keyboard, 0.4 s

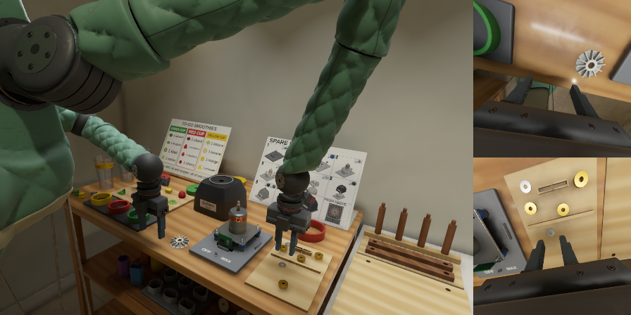R 152 456 664, 0 100 0, 84 0 -54, 30. L -251 476 767, 1 100 0, 84 -1 -54, 74. Base. Camera 524, 1 28 96, 100 -3 0

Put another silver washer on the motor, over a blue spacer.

R> a1 f21 L> a1
